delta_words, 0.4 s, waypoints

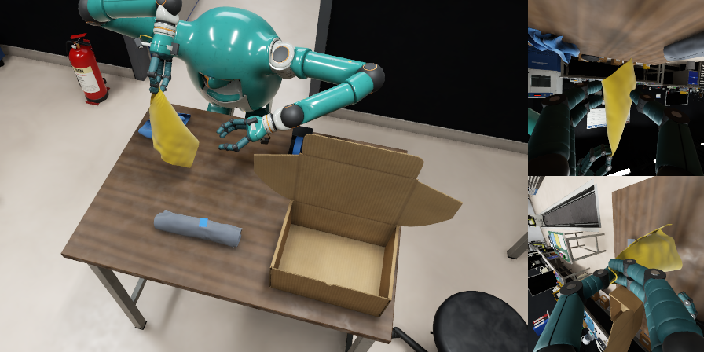R -296 811 904, -18 71 -68, 17 70 69, 0, tips 0 -6 143, 12 -2 142, -12 3 144. L -124 1024 906, -92 38 -8, 8 0 -100, 39, tips 0 29 146, 12 -28 147, -12 -27 147. Base. Camera 1184, 1 80 60, 100 -1 0

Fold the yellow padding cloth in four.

R right 0t500519488i500491495m500486493 L close 1t500499500i500501500m500499500
